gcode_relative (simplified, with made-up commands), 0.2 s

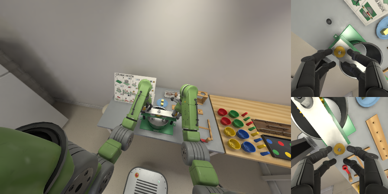R 537 -136 185, -1 0 -100, 86 -52 -1, 36, tips 18 -26 147, 18 26 146, -18 17 144, -18 -16 144. L 531 116 185, 0 0 -100, 66 -75 -1, 36, tips 18 26 147, 18 -26 147, -18 -17 144, -18 17 144. Base. Camera 110 17 832, 64 14 -75, 22 -98 0

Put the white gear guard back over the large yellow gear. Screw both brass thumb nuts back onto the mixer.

T1 G91 G1 X6.7 Y-2.1 Z0.1 A0.0 B-0.2 C23.6 S36.8
T1 M100 (index) 0.0 -0.9 0.5
T1 M100 (middle) 0.0 1.4 0.8
T1 M100 (ring) 0.0 -2.0 0.8
T2 G91 G1 X6.1 Y-4.0 Z-0.2 A0.0 B-0.1 C23.7 S38.0
T2 M100 (middle) 0.0 -1.5 0.6
T2 M100 (ring) 0.0 1.5 0.6
